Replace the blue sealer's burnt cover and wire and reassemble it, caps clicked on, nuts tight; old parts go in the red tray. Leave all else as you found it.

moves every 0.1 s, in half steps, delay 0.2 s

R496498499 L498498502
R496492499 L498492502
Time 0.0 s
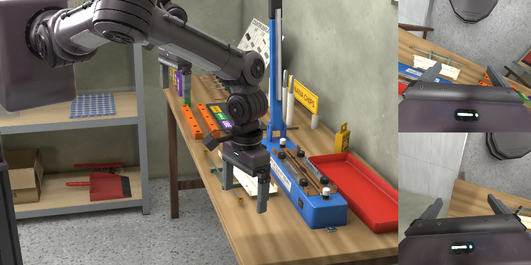C522 R523649507500600500446500584110e467540475 L482624619500600500446500584110e417512642

R496478501e504486501 L496480501e502484498
R496462501e504470501 L496462499e504468499
R498452500e502460500 L496452499e502460498
R496450499e502462500 L496454501e502460496
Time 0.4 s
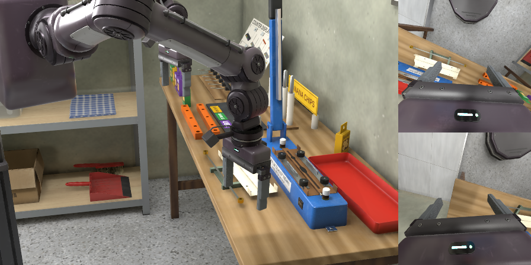C522 R523644507500600500446500584110e467536476 L482619619500600500446500584110e417507642

R496456501e504464501 L498460502e504462497
R496472501e508474499 L498472500e510470497
R498490500
hold
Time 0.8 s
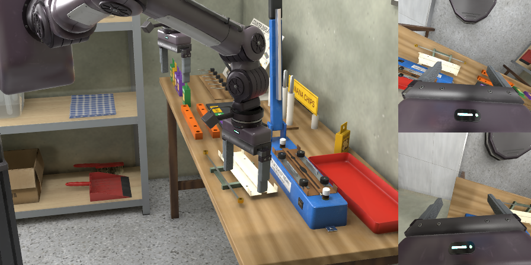C522 R523635507500600500446500584110e467527475 L482611619500600500446500584110e417499642

hold
L496496501
hold
R496496501500500500460 L497496508500498498500
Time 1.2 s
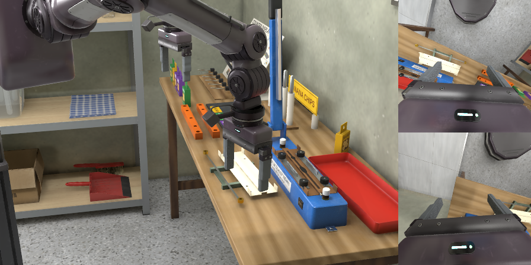C522 R523635507499600500446500584110e467527475 L482611619500600500446500584110e417498642

R496498499500500500460 L499488522499490496500
R496498499500500500460 L500480544495482491500
L497474568493472489500
R496496503500500498460 L491474584494466487500
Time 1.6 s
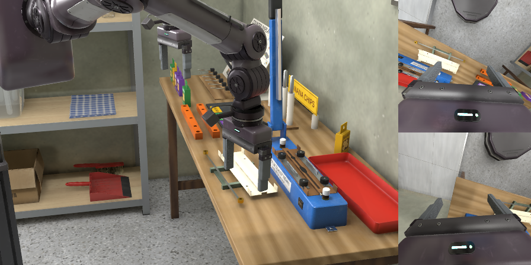C522 R523636507499600500446499584096e467527475 L482608624503600499440503580110e414497646

R496496501500500498460 L484476591494462487500
R496498499500500500466 L477478588493464489500
L473484585495464491500e450512576
L467490584495464491500e448532594
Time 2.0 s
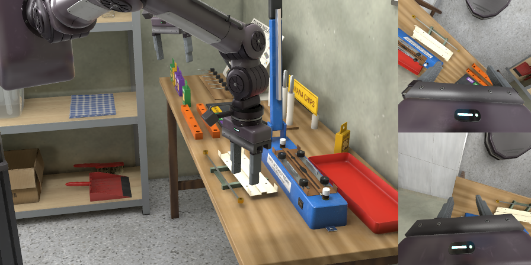C522 R523635507500600500446500584038e467527475 L480603643513599496422513561110e403495660

L459498583495466493500e442544593
L453500581495466493500e436550587
L446504574497466496500e435556578
L440508571497466496500e432564572
